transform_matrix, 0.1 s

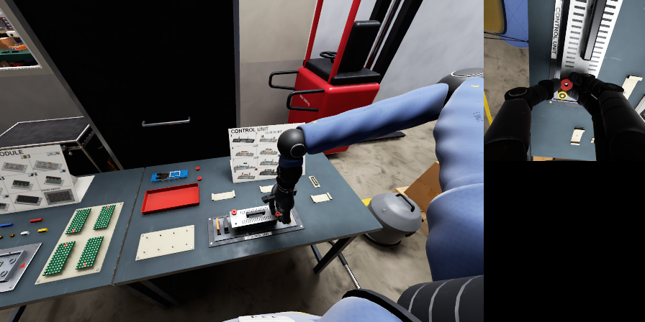R 490 -251 102, 0 -1 -100, 100 7 0, 10, tips 0 -17 176, 15 16 177, -15 15 177. Base. Head -12 43. Camera 137 -24 776, 71 -14 -68, -20 -98 0
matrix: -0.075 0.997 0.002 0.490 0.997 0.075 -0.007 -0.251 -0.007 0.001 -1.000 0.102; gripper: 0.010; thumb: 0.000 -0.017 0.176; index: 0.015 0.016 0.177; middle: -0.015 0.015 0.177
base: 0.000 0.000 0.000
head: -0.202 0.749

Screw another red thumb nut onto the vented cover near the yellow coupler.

matrix: -0.078 0.997 0.003 0.490 0.997 0.078 -0.007 -0.250 -0.007 0.003 -1.000 0.101; gripper: 0.000; thumb: 0.000 -0.012 0.175; index: 0.015 0.013 0.176; middle: -0.015 0.012 0.176
head: -0.204 0.750
